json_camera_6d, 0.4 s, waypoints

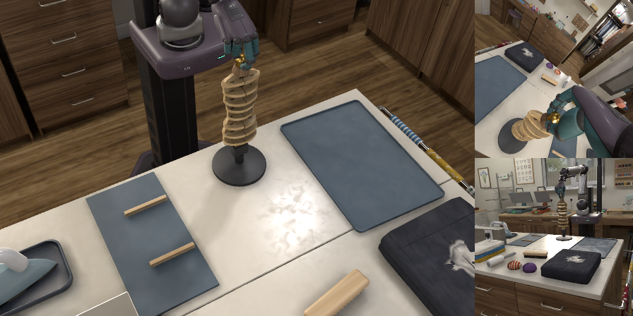R 13 -219 1128, 2 66 75, 51 64 -58, 14, tips 15 31 124, 24 57 124, 6 62 124, -10 43 56, -22 42 51. Base. Camera 1950, 1 -66 -75
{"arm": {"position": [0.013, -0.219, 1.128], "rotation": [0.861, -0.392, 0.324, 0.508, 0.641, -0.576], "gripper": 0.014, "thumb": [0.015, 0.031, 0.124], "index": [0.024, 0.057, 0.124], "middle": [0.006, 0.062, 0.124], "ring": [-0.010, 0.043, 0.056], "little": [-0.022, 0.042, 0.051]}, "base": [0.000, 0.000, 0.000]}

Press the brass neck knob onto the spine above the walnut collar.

{"arm": {"position": [0.013, -0.220, 1.128], "rotation": [0.862, -0.392, 0.321, 0.507, 0.647, -0.570], "gripper": 0.001, "thumb": [0.016, 0.044, 0.120], "index": [0.023, 0.055, 0.123], "middle": [0.006, 0.054, 0.121], "ring": [-0.010, 0.043, 0.055], "little": [-0.021, 0.042, 0.052]}, "base": [0.000, 0.000, 0.000]}
